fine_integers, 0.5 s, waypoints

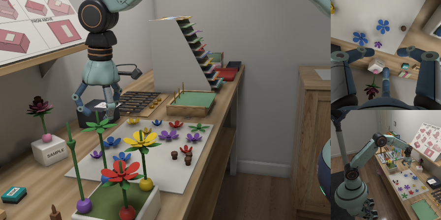R 610 52 958, 12 2 -99, 18 98 4, 56, tips 0 -36 138, 31 18 138, -31 18 138. Base. Camera 191 677 1236, 34 -87 -36, -94 -33 -7
61015,5218,95771,2763,30098,491,5622,0,-3627,13776,3119,1796,13767,-3121,1808,13757,0,0,0

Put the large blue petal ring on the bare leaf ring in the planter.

67278,-5270,83562,3760,28989,1207,5664,0,-3636,13786,3146,1842,13724,-3101,1806,13767,6,1,0
